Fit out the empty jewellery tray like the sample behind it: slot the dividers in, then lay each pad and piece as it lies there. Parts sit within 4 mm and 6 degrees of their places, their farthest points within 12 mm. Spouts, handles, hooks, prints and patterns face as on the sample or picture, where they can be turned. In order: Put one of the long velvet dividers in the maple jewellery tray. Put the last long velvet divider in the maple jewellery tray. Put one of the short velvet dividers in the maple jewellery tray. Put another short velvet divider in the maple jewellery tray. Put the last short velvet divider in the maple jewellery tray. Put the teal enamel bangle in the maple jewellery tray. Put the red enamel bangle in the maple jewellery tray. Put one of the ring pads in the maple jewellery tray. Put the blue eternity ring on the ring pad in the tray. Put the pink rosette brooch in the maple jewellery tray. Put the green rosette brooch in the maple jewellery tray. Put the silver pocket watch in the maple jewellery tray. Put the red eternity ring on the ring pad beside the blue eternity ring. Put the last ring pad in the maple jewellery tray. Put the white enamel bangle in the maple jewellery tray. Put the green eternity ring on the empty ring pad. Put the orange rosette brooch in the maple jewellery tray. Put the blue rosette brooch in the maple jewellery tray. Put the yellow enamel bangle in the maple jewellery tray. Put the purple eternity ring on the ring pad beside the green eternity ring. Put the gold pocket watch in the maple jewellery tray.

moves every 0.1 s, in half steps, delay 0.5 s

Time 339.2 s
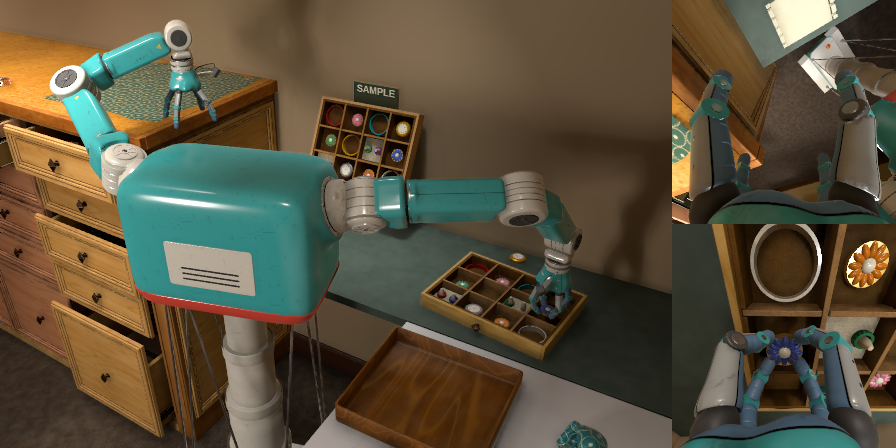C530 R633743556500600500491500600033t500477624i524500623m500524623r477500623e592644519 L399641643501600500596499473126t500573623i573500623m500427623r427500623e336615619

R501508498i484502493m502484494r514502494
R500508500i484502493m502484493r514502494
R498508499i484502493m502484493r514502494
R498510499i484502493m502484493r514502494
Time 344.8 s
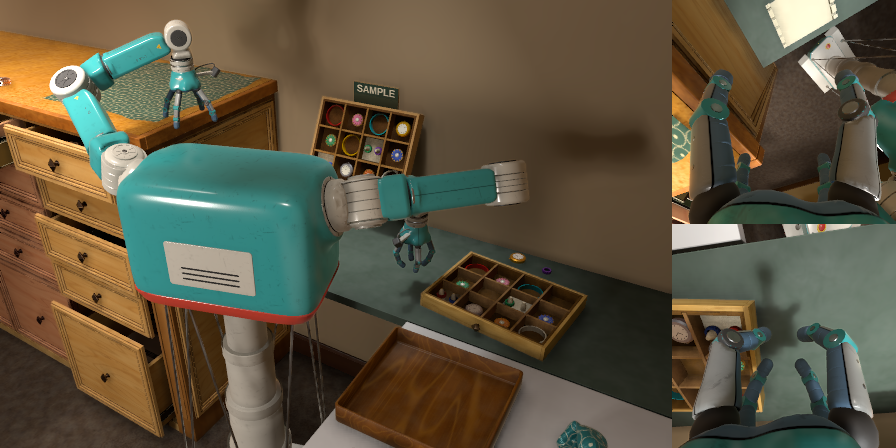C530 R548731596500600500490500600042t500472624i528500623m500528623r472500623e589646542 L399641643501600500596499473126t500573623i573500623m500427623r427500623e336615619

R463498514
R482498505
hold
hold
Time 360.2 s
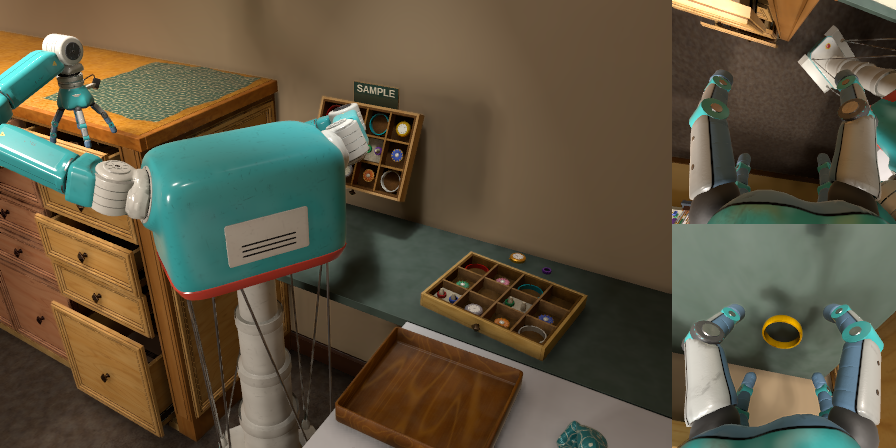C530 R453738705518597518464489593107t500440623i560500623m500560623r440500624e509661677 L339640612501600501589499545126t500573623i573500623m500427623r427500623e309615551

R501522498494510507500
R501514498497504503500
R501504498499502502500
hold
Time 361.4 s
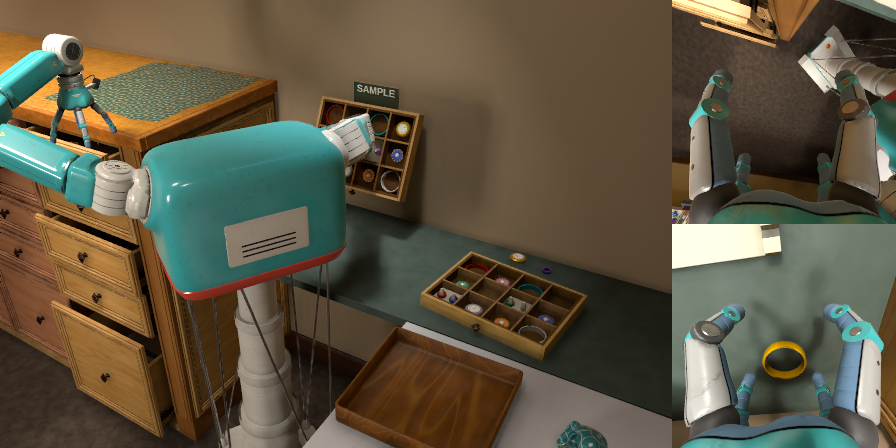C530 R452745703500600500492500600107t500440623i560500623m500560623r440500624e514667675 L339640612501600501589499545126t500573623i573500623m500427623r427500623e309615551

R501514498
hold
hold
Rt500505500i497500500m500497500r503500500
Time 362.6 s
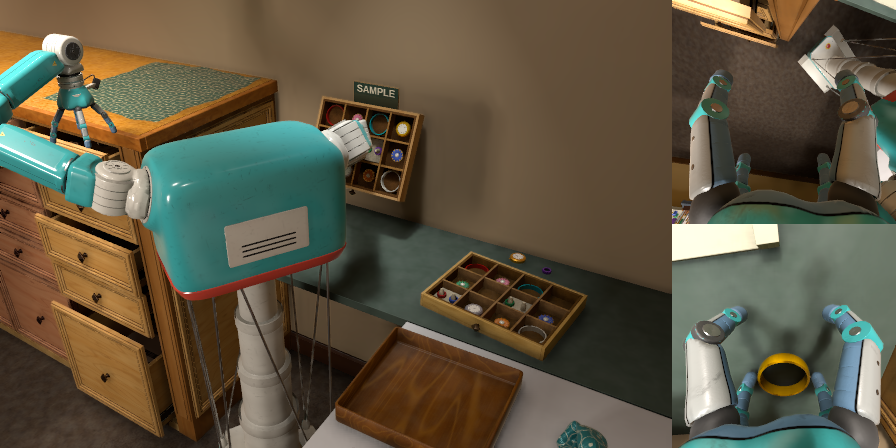C530 R452752704500600500492500600101t500444623i558500623m500559623r442500624e512671674 L339640612501600501589499545126t500573623i573500623m500427623r427500623e309615551

Rt500507500i486500500m500485500r514500500
Rt500508500r514500500
Rt500498500i506500500m500501500r499500500
Rm500501500r499500500
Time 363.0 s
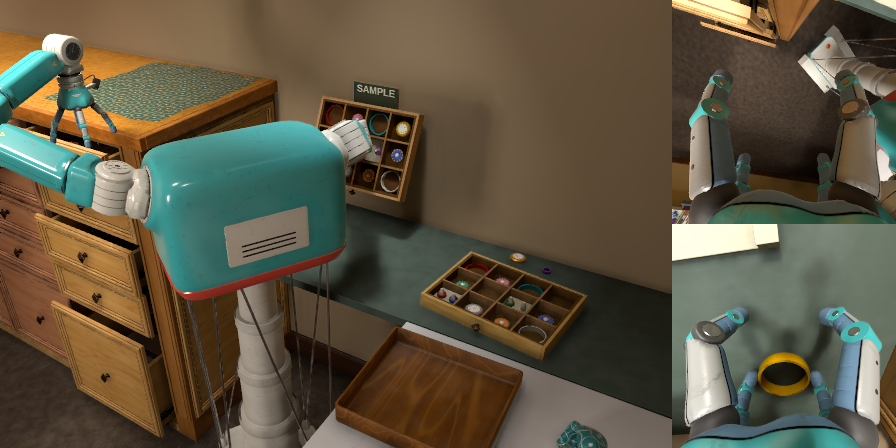C530 R452752704500600500492500600097t500445623i554500623m500556623r445500623e512671674 L339640612501600500589499545126t500573623i573500623m500427623r427500623e309615551

hold
Rr501500500
R501494498r502500500
R501476498m500498500
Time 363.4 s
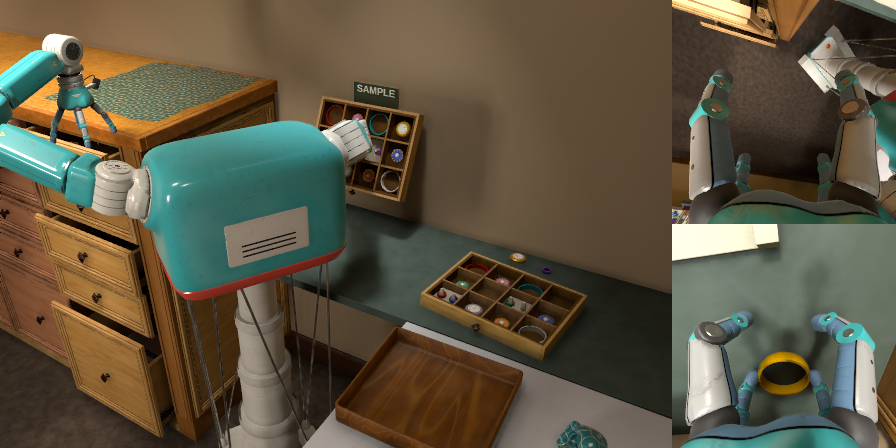C530 R452752704500600500492500600088t500451623i543500623m500553623r447500623e512671674 L339640612501600500589499545126t500573623i573500623m500427623r427500623e309615551

R501456498
R498434491r502500500e514460510
R494420477r503500500
R485426452m500498500
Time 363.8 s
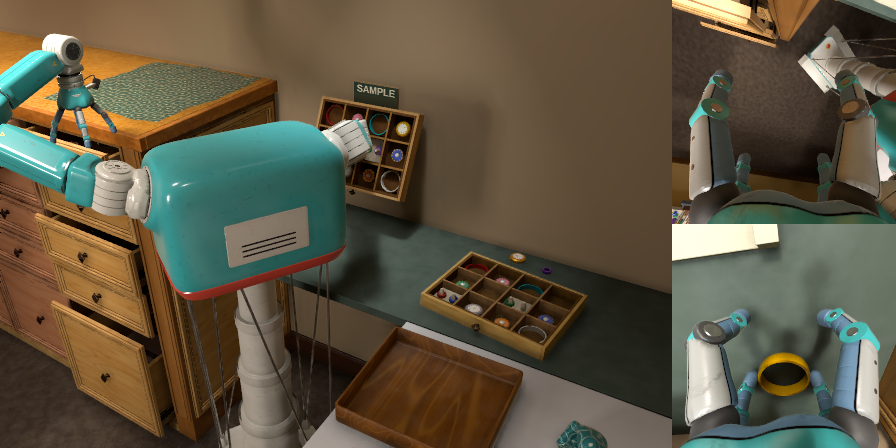C530 R452752704500600500492500600096t500446624i553500623m500555623r445500623e512671674 L339640612501600500589499545126t500573623i573500623m500427623r427500623e309615551

R474444424m500497500
R469466408
R464484402r503500500
R465494398
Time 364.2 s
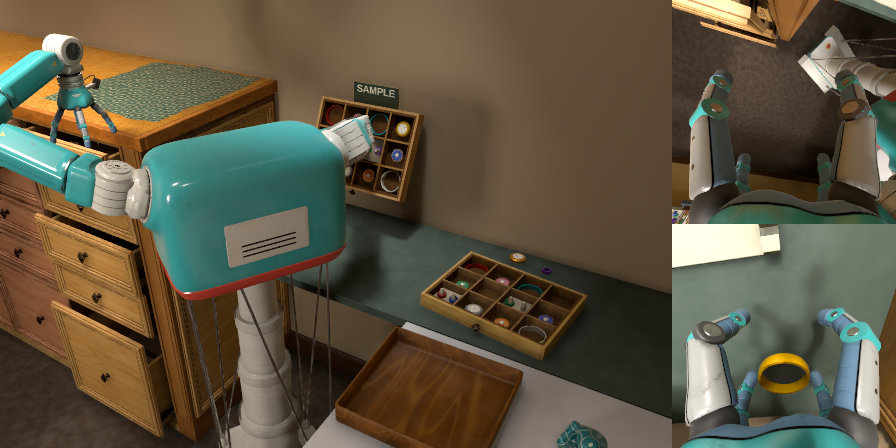C530 R451741702500600501492499600095t500446624i554500623m500555623r445500623e515664676 L339640612501600500589499545126t500573623i573500623m500427623r427500623e309615551

R465496398498498499500
R465498398m500497501e454516499
R464498400m500496501e446512499
R467496407e449518496
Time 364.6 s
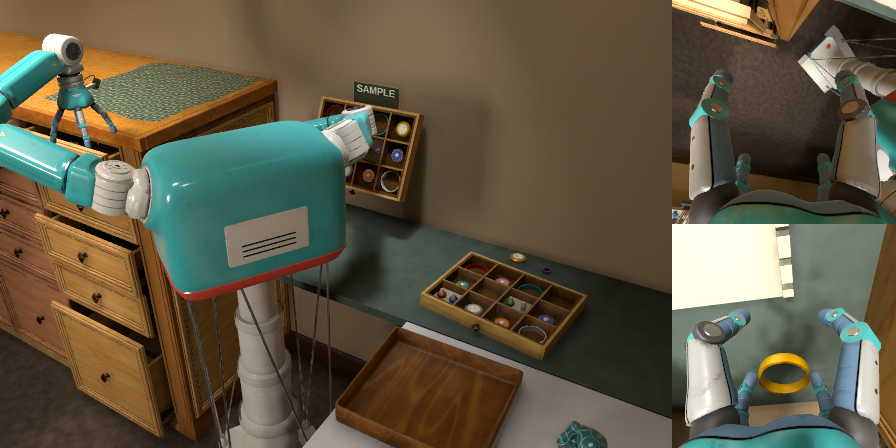C530 R445732686500600501492499600095t500446624i554500623m500555623r445500623e514662677 L339640612501600500589499545126t500573623i573500623m500427623r427500623e309615551

R472496419e450522492
R478498439r504500501e460516493
R485498458m500496500
R494498477
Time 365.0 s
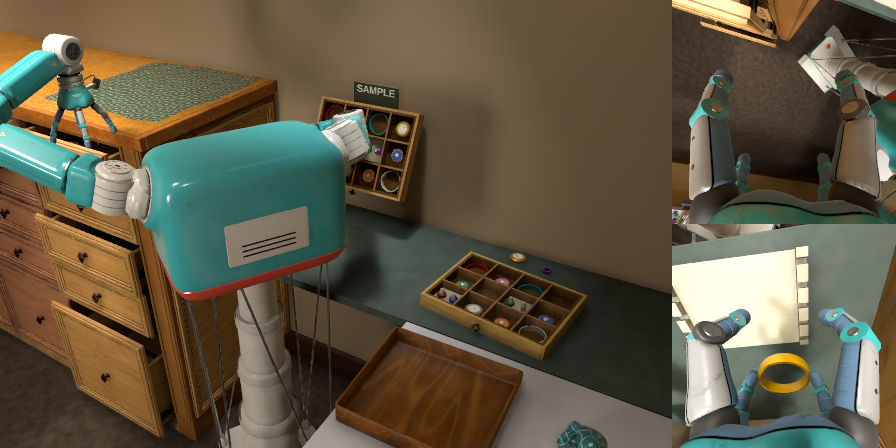C530 R437732664500600500491500600095t500446624i554500623m500555623r446500623e505665677 L339641612501600500589499545126t500573623i573500623m500427623r427500623e309615551

Rr504500500
hold
hold
R500496500
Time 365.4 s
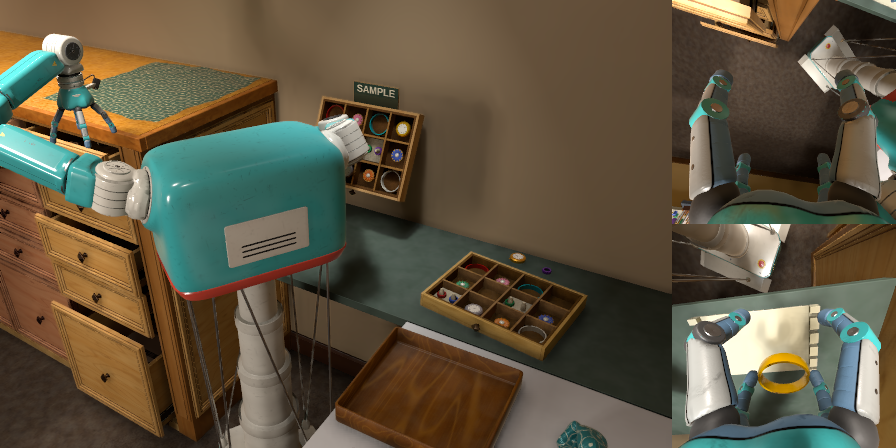C530 R431731648500600500491500600095t500446624i554500623m500554623r445500623e496668675 L339640612501600501589499545126t500573623i573500623m500427623r427500623e309615551

Rr505500500 B498500496
B494500487
B490500475
R504496495 B485500464
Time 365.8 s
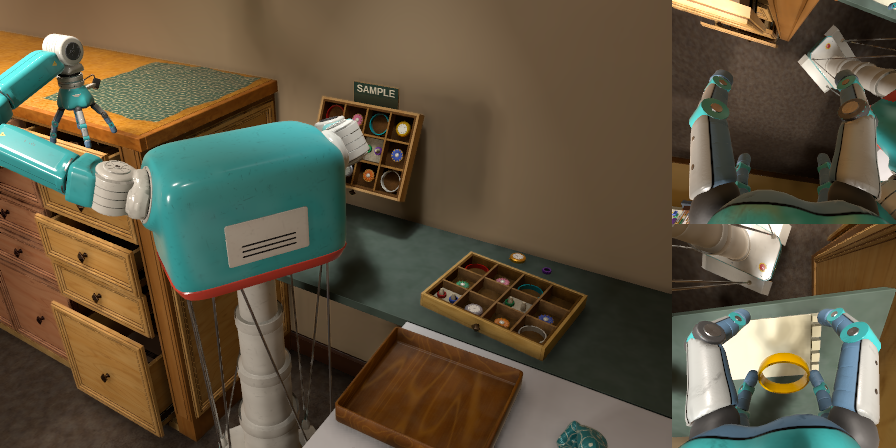C530 R430732647500600500491500600095t500446624i554500623m500554623r446500623e496668675 L339640612501600500589499545126t500573623i573500623m500427623r427500623e309615551

L503496497 B481499455
R502498499m500495500 B478498446
R502498501500502500500 L502498501 B475497435
L501498502 B472496424
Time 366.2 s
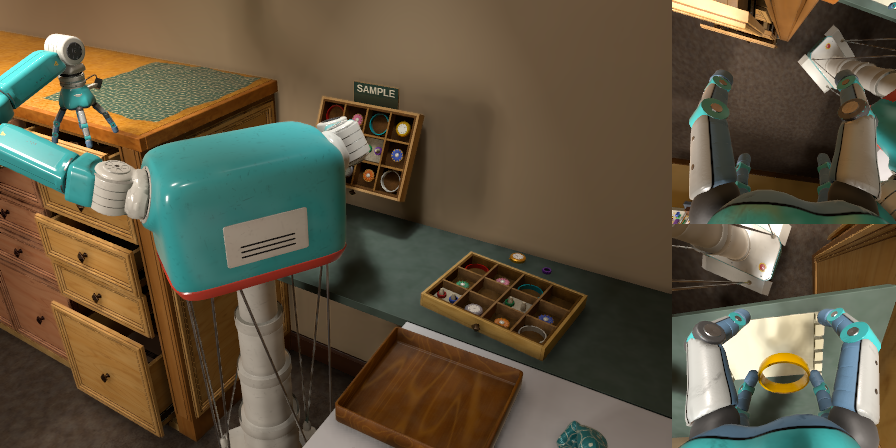C530 R434731645500600500494500600095t500446624i554500623m500554623r446500623e501668671 L341641613501600500591499542126t500573623i573500623m500427623r427500623e310615554

B469495412
B468495400
R502498499 L502498501 B467493395
L501498502500502500500 B467492392
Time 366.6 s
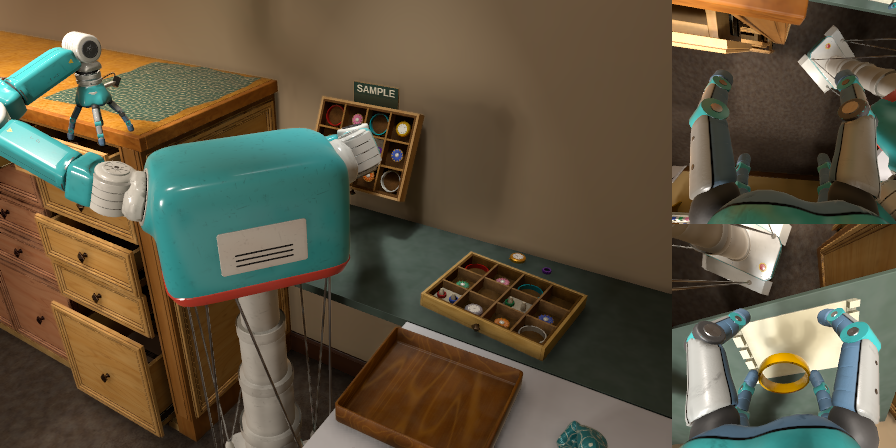C530 R446731638500600500505500600095t500446624i554500623m500554623r446500623e512668659 L350640616501600500595499532126t500573623i573500623m500427623r427500623e311615560

L500498500 B467490392
B467489395
R500498500501500498500r505500501 B468486400
B471484405
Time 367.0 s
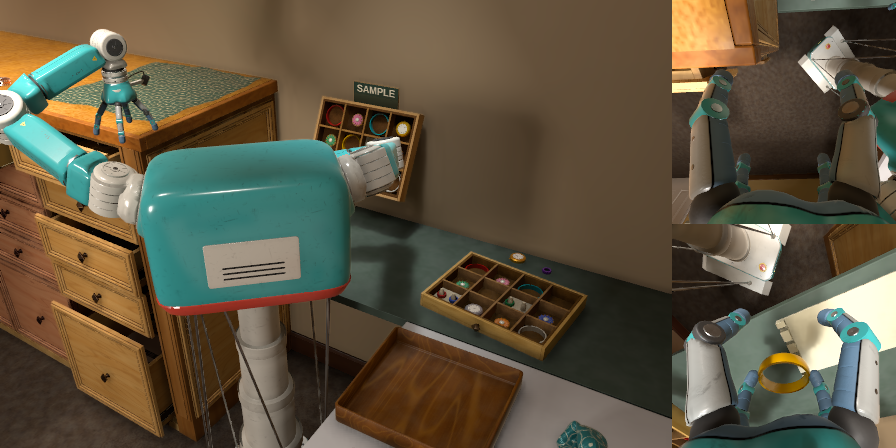C530 R466731622500600500527500596095t500446624i554500623m500554623r446500623e537668625 L368640621501600500599499511126t500573623i573500623m500427623r427500623e319615576

Rm500495500 B473483410
R499498502 B475481416
B479480426
Rr505500500 L498498499 B482478437
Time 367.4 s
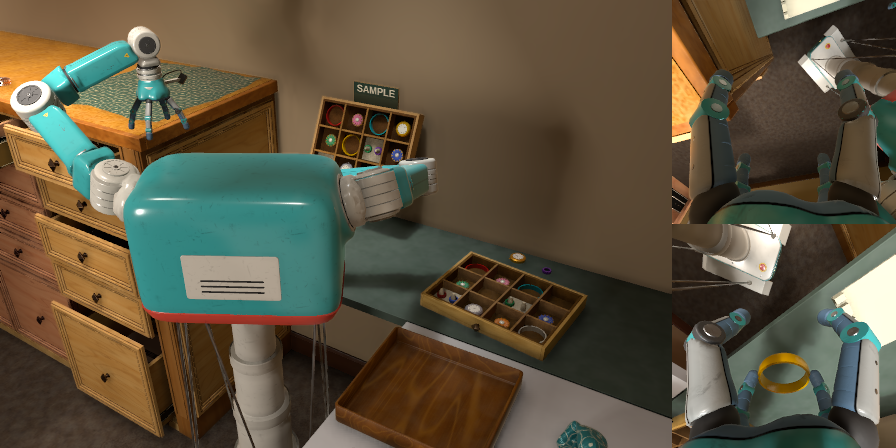C530 R483731603500600500548500588095t500446624i554500623m500554623r446500623e553668590 L388640625501600500599499487126t500573623i573500623m500427623r427500623e329615591

B486477446
R498498501 L498498499500498500500 B491476456
hold
hold
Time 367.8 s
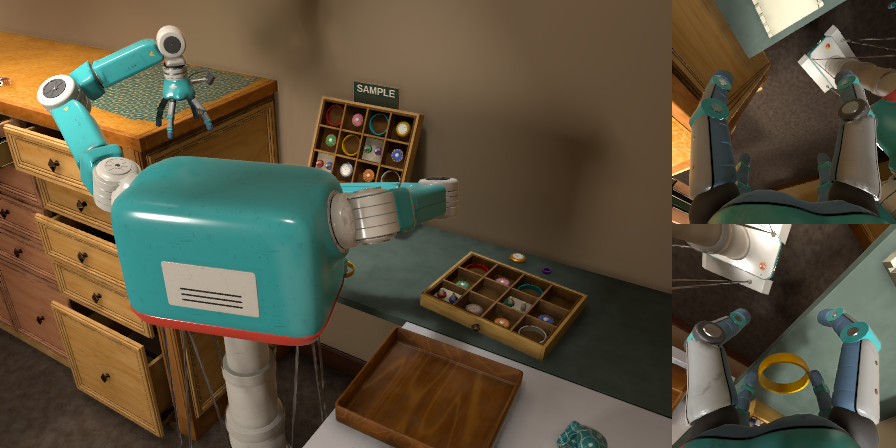C530 R493731588500600500562500579094t500446624i554500623m500554623r446500623e560668565 L402640625501600500596499472126t500573623i573500623m500427623r427500623e339615601

hold
L494496492
L498496493
R500498500
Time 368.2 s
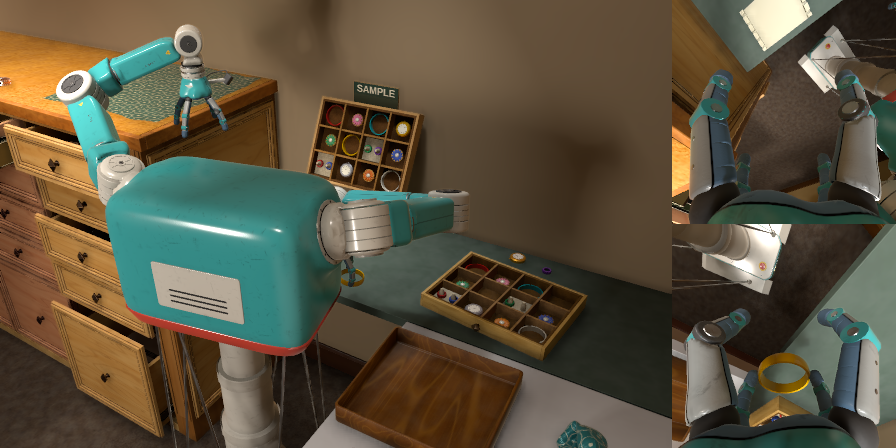C530 R499732582500600500569500572095t500446624i554500623m500554623r446500623e563668551 L412640627501600500593499463126t500573623i573500623m500427623r427500623e347615610

R499498502500498500500
Rr506500500
hold
hold
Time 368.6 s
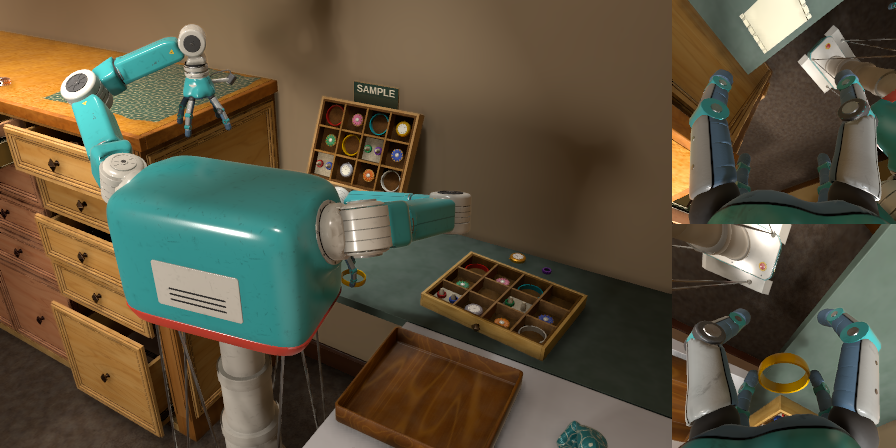C530 R499731582500600500570500572095t500446624i554500623m500554623r446500623e563668551 L412640627501600500593499463126t500573623i573500623m500427623r427500623e347615610

B500500498
B500500489
Rr505500500 B497500470
B496499454
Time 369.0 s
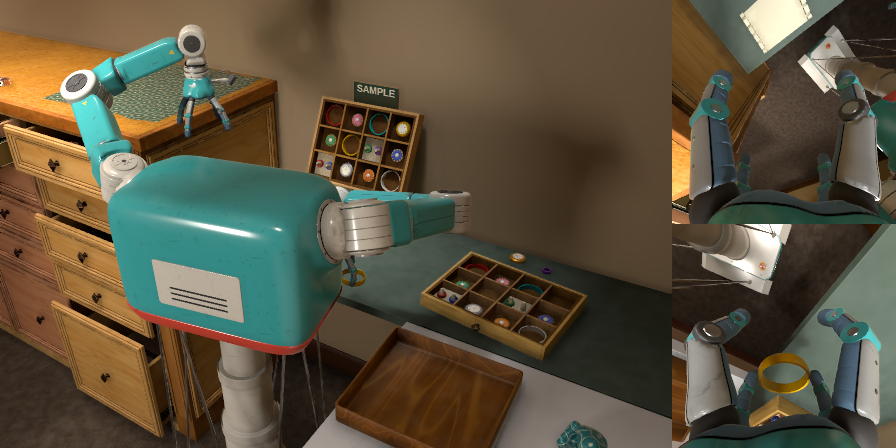C530 R498731582500600500569500573095t500446624i554500623m500554623r446500623e563668552 L412640627501600500593499463126t500573623i573500623m500427623r427500623e346615610

L500494492 B496498445
R501498498 L502498501 B497496438
Rm500494501 B498494430
L504498501 B499493427
